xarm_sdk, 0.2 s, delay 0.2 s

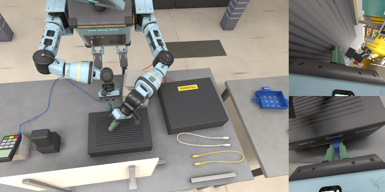R 588 15 45, 63 2 -78, 2 -100 -1, 16. L 720 16 100, 39 -62 -69, 34 -59 73, 0. Base. Camera 1089 98 1012, -51 10 -85, 12 99 5
right.set_servo_cartesian([587.7, 15.0, 45.4, -179.0, -39.1, 0.6])
right.set_gripper_position(122)
left.set_servo_cartesian([719.7, 15.9, 99.8, 133.3, -1.0, 31.1])
left.set_gripper_position(0)
base.move(0.0, 0.0, 0.0)

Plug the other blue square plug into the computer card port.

right.set_servo_cartesian([587.5, 14.9, 45.3, -178.8, -39.5, 0.5])
right.set_gripper_position(261)
left.set_servo_cartesian([717.7, 15.1, 80.1, 135.5, -0.5, 30.8])
base.move(0.3, 0.1, 0.0)
